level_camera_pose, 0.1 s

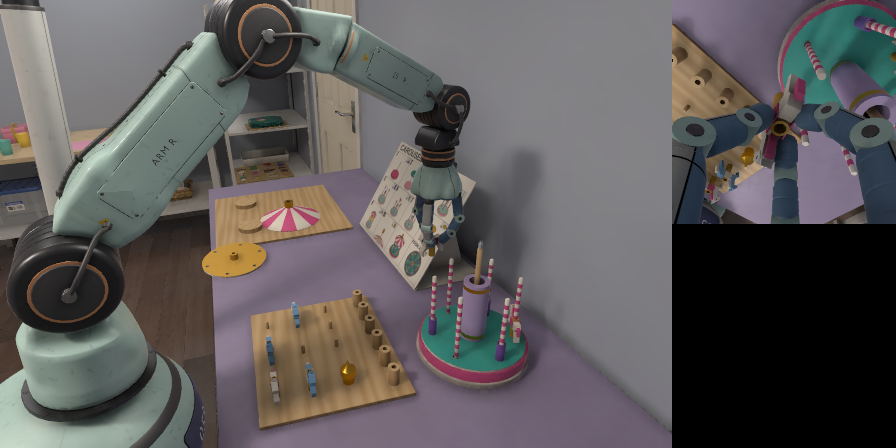R 171 390 758, -1 100 0, 50 0 -86, 17, tips 0 -17 148, 14 9 147, -13 9 147. Base. Camera 616, -2 42 91, 100 5 0
R543598439499600500550500414017t500500500i500500500m500500500 B500500500

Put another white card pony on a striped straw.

R551597439500600499541500409002t500504499i498498500m502497499
